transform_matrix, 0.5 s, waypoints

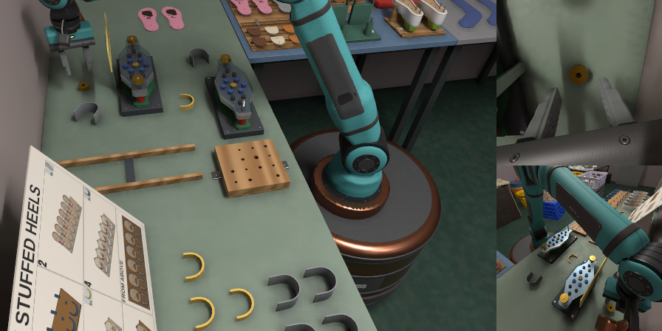R 608 -643 834, 0 0 -100, 94 -34 0, 45. Camera 1024 349 1512, -53 -44 -72, -70 72 7
matrix: 0.340 0.940 -0.003 0.608 0.940 -0.340 0.001 -0.643 0.000 -0.003 -1.000 0.834; gripper: 0.045

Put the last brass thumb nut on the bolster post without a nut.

matrix: 0.342 0.940 -0.001 0.607 0.940 -0.342 -0.001 -0.643 -0.001 -0.001 -1.000 0.775
